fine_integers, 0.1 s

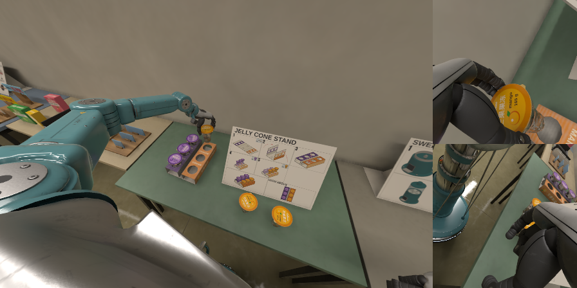R 320 -323 233, 2 -14 -99, -12 98 -14, 42, tips 15 8 118, 15 86 118, 6 44 74. L 577 405 189, 1 0 -100, -96 29 -1, 65, tips 15 -6 125, 21 -87 125, 4 -87 125. Base. Head 33 45. Camera 109 44 676, 59 38 -71, 54 -84 0
31962,-32315,23329,-1873,31178,-2151,4191,1500,791,11794,1516,8609,11850,615,4356,7447,57731,40495,18913,-18724,25150,-56,6542,1496,-637,12458,2131,-8680,12547,380,-8678,12536,0,0,0,5679,7892

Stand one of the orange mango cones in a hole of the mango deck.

31960,-32315,23323,-1873,31179,-2150,4196,1496,783,11791,1521,8596,11848,616,4357,7459,57715,40495,16143,-18745,25183,29,5039,1582,-1654,12465,2039,-7927,12537,384,-8565,12528,5,-3,0,5683,7892
